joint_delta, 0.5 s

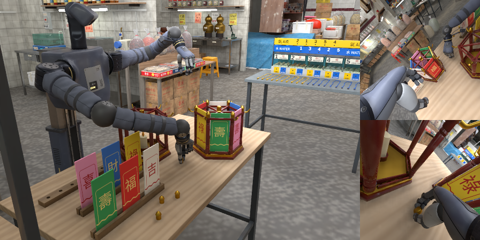R joints 72 16 -95 58 118 -58 -76, 561 -5 17, 0 0 -100, -25 97 0, 13, tips 15 30 125, 24 58 126, 6 59 126, -10 40 66, -22 39 60. L joints 87 84 -59 117 99 -78 5, 447 339 352, 0 0 -100, -87 50 0, 40, tips 15 -19 124, 23 -75 126, 7 -74 125, -10 -41 66, -22 -39 60. Torso joints 727. Base. Camera 1018 -1141 652, -35 87 -34, 93 37 -1

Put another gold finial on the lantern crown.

R524509487522515501514487t500510498i499497499m500494498r500500495l501500496 L498502498502499504500501t500500500m500500500r500500500l500500500 T502 B500500500
